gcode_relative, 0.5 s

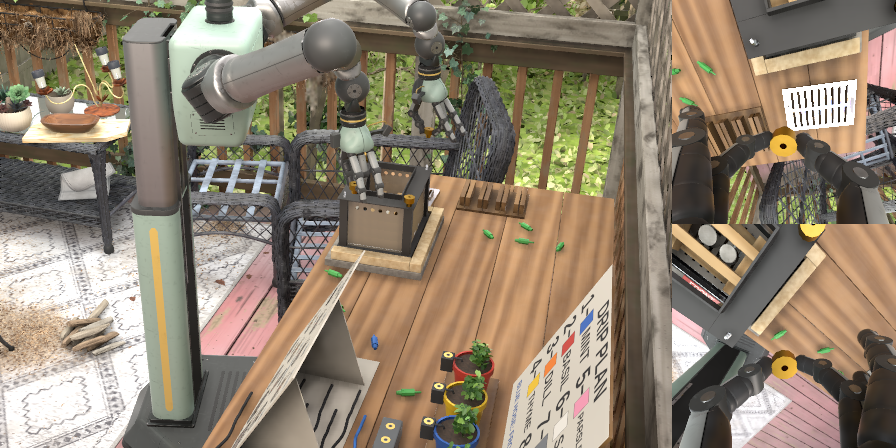R 379 -158 245, 5 -3 -100, 51 -86 5, 19, tips 0 -19 145, 23 78 145, 0 18 146, -23 78 145. L 572 186 247, 6 1 -100, -85 52 -4, 19, tips 0 19 144, 23 -84 143, 0 -17 146, -23 -89 140. Base. Camera 383 -1986 1113, -2 88 -47, 100 3 2

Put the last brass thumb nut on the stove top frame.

T1 G91 G1 X-19.2 Y62.3 Z-5.2 A-2.4 B-0.6 C25.0 S3.8
T2 G91 G1 X-7.2 Y-86.9 Z-7.1 A0.7 B-2.9 C1.8 S3.7
